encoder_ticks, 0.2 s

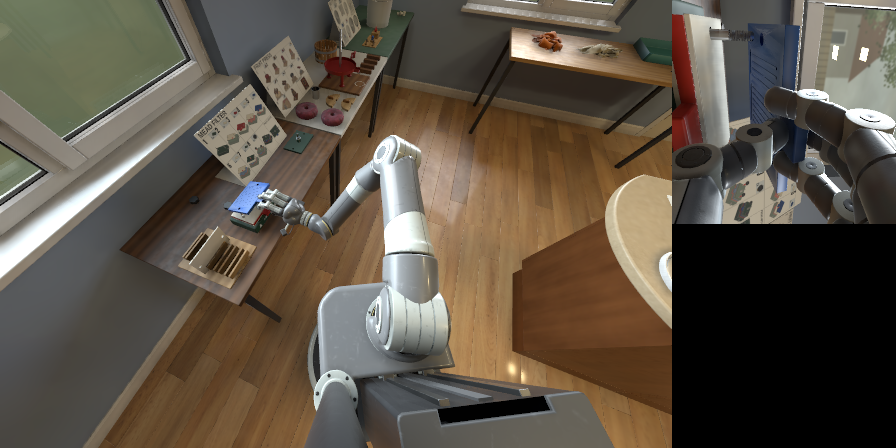R joints 11 79 31 110 -38 -86 6, 579 389 871, 46 88 12, -6 -11 99, 5, tips 0 -8 174, 30 -6 172, 0 21 180, -30 2 176. Torso joints 752. Base. Camera 7 151 1606, 51 -5 -86, -9 -100 0
2171,2945,2397,3296,1616,1070,2119,5,0,-8,174,30,-6,172,0,21,180,-30,2,176,752,0,0,2048

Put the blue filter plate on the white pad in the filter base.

2173,2970,2402,3276,1604,1049,2124,0,0,12,164,30,-5,172,0,-13,164,-30,2,175,752,0,0,2048
